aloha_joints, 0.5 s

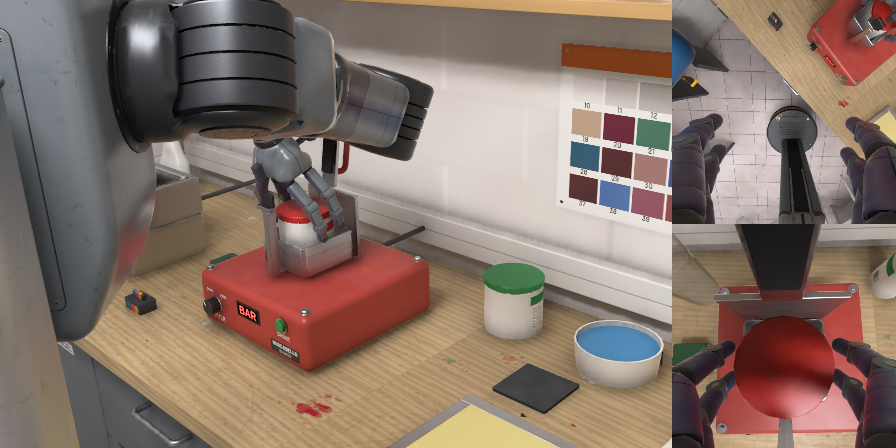R joints 66 26 -67 57 -134 82 -16, 799 -201 203, 24 -24 -94, -71 -71 0, 122, tips 22 -71 176, 22 71 176, -22 70 176, -22 -70 176. L joints 99 49 -84 105 -80 101 -32, 514 107 492, 0 0 -100, 0 -100 0, 151, tips 22 88 176, 22 -88 176, -22 -88 176, -22 88 176. Torso joints 838. Camera -635 -365 759, 93 7 -37, 5 -100 -6
[1.735, 0.850, -1.468, 1.835, -1.405, 1.759, -0.565, 1.00, 0.022, 0.088, 0.176, 0.022, -0.088, 0.176, -0.022, -0.088, 0.176, -0.022, 0.088, 0.176, 1.148, 0.452, -1.167, 0.993, -2.331, 1.427, -0.283, 0.81, 0.022, -0.071, 0.176, 0.022, 0.071, 0.176, -0.022, 0.070, 0.176, -0.022, -0.070, 0.176, 0.838]

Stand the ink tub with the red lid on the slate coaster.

[1.735, 0.850, -1.468, 1.835, -1.405, 1.759, -0.565, 1.00, 0.022, 0.088, 0.176, 0.022, -0.088, 0.176, -0.022, -0.088, 0.176, -0.022, 0.088, 0.176, 1.147, 0.451, -1.167, 0.991, -2.332, 1.424, -0.283, 0.73, 0.022, -0.066, 0.176, 0.022, 0.064, 0.176, -0.022, 0.064, 0.176, -0.022, -0.064, 0.176, 0.838]
